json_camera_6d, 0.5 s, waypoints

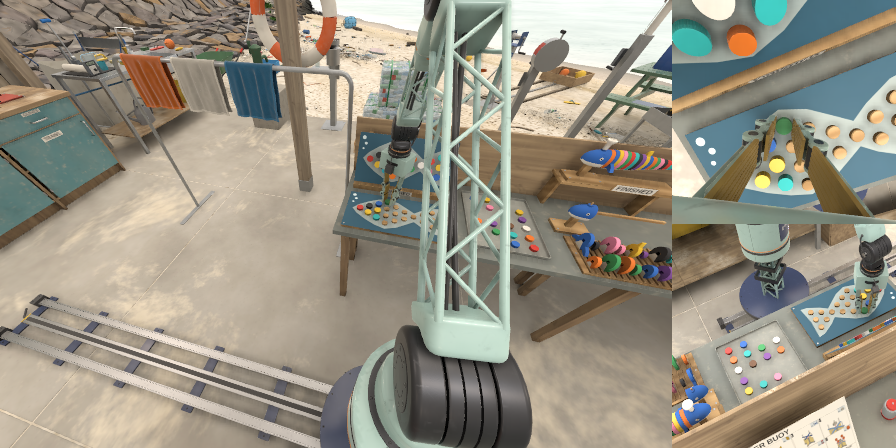R 251 -122 1105, 0 68 73, 73 50 -47, 30. Base. Camera 772, 0 -68 -73
{"arm": {"position": [0.251, -0.122, 1.105], "rotation": [0.687, -0.529, 0.498, 0.726, 0.503, -0.469], "gripper": 0.030}, "base": [0.000, 0.000, 0.000]}

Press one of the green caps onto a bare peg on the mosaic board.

{"arm": {"position": [0.251, -0.114, 1.113], "rotation": [0.687, -0.531, 0.496, 0.727, 0.505, -0.466], "gripper": 0.000}, "base": [0.000, 0.000, 0.000]}
